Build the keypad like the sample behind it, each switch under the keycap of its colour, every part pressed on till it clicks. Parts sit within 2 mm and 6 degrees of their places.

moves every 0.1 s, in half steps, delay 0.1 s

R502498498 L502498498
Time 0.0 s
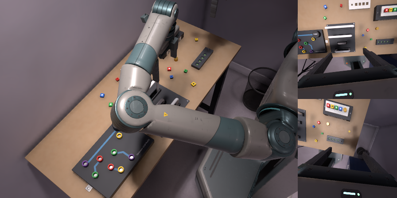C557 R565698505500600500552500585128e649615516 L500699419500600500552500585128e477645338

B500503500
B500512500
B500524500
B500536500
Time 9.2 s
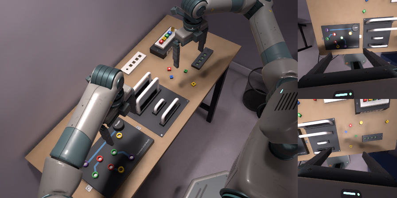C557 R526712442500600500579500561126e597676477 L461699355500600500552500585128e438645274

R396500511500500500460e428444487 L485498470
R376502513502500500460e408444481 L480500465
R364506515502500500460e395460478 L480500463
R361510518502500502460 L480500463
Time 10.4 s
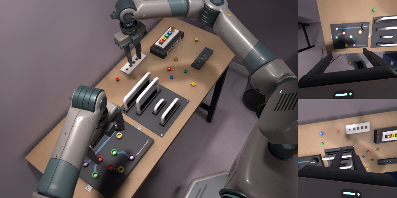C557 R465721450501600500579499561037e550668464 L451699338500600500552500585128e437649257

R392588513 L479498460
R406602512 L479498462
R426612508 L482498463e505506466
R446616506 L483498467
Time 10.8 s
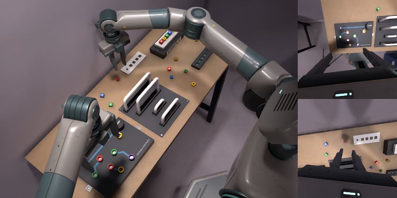C557 R447736453501600500579499561037e533675454 L447699332500600500552500585128e437651251

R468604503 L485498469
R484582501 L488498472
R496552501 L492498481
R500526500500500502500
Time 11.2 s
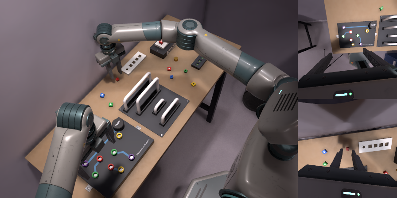C557 R441753453501600500579499561037e526685448 L444699327500600500552500585128e438652244

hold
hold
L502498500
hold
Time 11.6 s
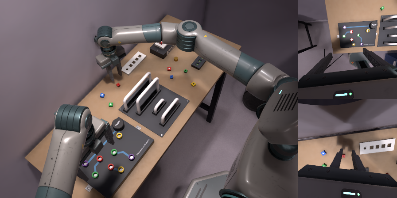C557 R441754453500600500579500561037e527686448 L444699326500600500552500585128e438652244

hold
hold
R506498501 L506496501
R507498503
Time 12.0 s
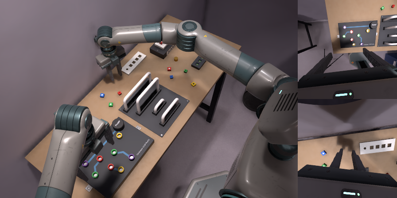C557 R441754453500600500579500561037e527686448 L444699326500600500552500585128e438652244

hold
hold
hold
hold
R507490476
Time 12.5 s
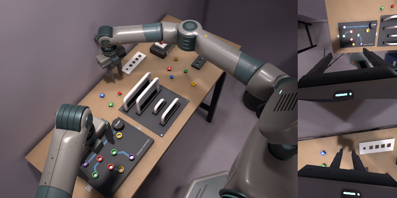C557 R442754454500600500579500561037e527686449 L444699326500600500552500585128e438652244

R512484452
R516484423500498500500e505488505
R520494405
R522510403498498500500
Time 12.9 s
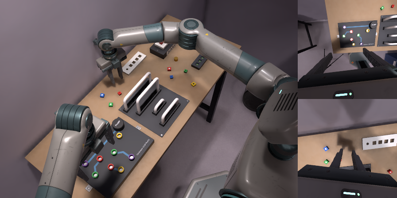C557 R443752446500600501579500561037e528685450 L444698326500600500552500585128e438652244

R520528414498498500500
R516538441
R510538469
R506528489
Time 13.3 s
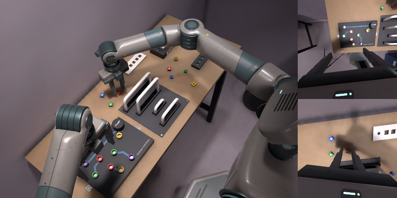C557 R445757433500600500578500562037e529686451 L444699326500600500552500585128e438652244

R503518497
hold
hold
hold
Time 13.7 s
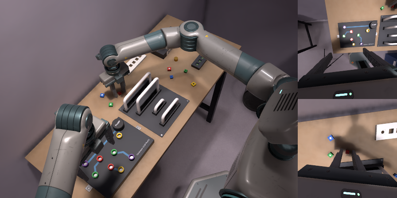C557 R446760432500600500578500562037e529688451 L444699326500600500552500585128e438652244

hold
R502498500500500500463
hold
hold
hold
